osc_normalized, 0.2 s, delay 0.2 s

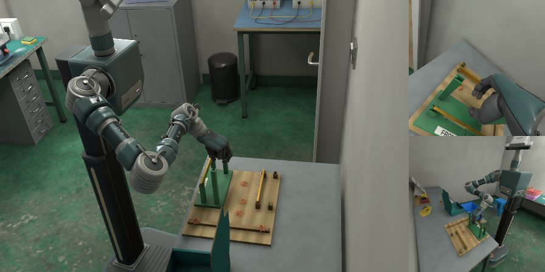R 405 62 931, 1 0 -100, 98 19 1, 25, tips 16 27 124, 24 67 125, 7 67 125, -10 41 63, -22 40 57. Base. Camera 956 -1072 1938, -38 72 -58, 91 40 -10

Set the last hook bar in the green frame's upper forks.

[0.273, 0.056, -0.102, 0.006, 0.002, 0.012, 0.49, -0.007, 0.003, 0.005, 0.000, 0.000, 0.000, 0.000, 0.000, 0.000, -0.001, -0.006, 0.005, 0.000, 0.000, 0.000, 0.000, 0.000, 0.000]
